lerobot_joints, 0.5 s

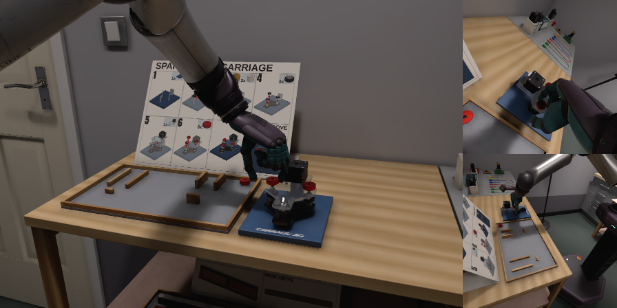R joints 37 63 48 75 92 -69 -71, 655 -203 81, 0 0 -100, 26 -97 0, 23, tips 15 22 124, 16 76 126, 6 44 74, -10 40 66, -21 39 59. Torso joints 724. Camera -26 -503 388, 83 46 -33, 48 -88 -2
{"j1.pos": 36.8, "j2.pos": 62.6, "j3.pos": 47.7, "j4.pos": 75.0, "j5.pos": 92.1, "j6.pos": -69.3, "j7.pos": -71.3, "grip.pos": 24, "thumb_x.pos": 14.9, "thumb_y.pos": 22.0, "thumb_z.pos": 124.0, "index_x.pos": 15.8, "index_y.pos": 75.9, "index_z.pos": 125.9, "middle_x.pos": 6.3, "middle_y.pos": 43.8, "middle_z.pos": 73.9, "ring_x.pos": -9.9, "ring_y.pos": 40.1, "ring_z.pos": 65.7, "little_x.pos": -21.5, "little_y.pos": 38.9, "little_z.pos": 59.3, "t1.pos": 723.7}

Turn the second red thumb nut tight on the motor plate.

{"j1.pos": 38.4, "j2.pos": 61.0, "j3.pos": 47.7, "j4.pos": 79.1, "j5.pos": 92.0, "j6.pos": -68.8, "j7.pos": -68.9, "grip.pos": 8, "thumb_x.pos": 15.1, "thumb_y.pos": 22.7, "thumb_z.pos": 124.0, "index_x.pos": 14.5, "index_y.pos": 65.7, "index_z.pos": 124.8, "middle_x.pos": 6.2, "middle_y.pos": 43.8, "middle_z.pos": 73.7, "ring_x.pos": -9.9, "ring_y.pos": 40.1, "ring_z.pos": 65.8, "little_x.pos": -21.4, "little_y.pos": 39.0, "little_z.pos": 59.3, "t1.pos": 723.7}
